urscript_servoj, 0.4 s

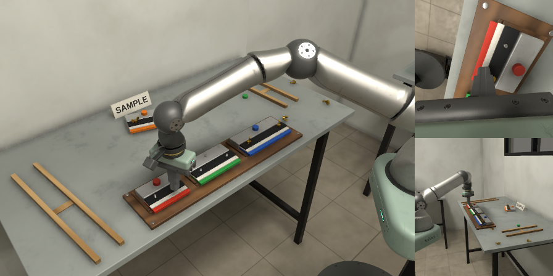R joints 16 67 59 66 -55 74 -35, 688 129 63, 0 0 -100, 96 -27 0, 0. Torso joints 535. Camera 481 813 768, 13 -78 -61, -99 -17 0
servoj([0.2731, 1.1731, 1.0267, 1.1483, -0.9678, 1.2917, -0.6183])
rq_move(255)
set_torso([0.535])

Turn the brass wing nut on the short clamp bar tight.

servoj([0.2419, 1.2308, 1.0291, 0.9789, -0.9790, 1.3476, -0.7194])
